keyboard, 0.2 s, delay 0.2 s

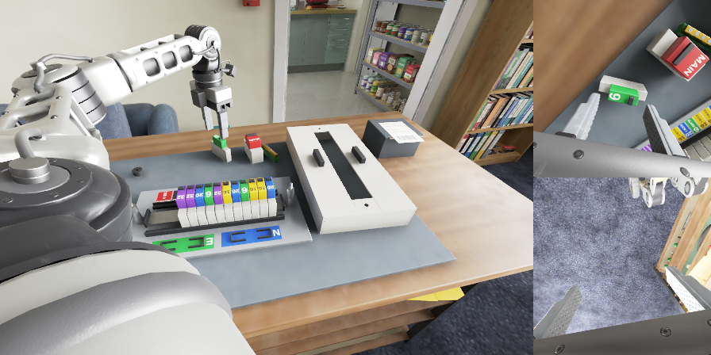R 430 112 -183, 0 100 0, -66 0 75, 110. L -137 312 576, 0 100 -1, 70 -1 -71, 58. Base. Head 49 40. Camera 412, 0 64 77, 100 0 0

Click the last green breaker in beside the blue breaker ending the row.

L> f16
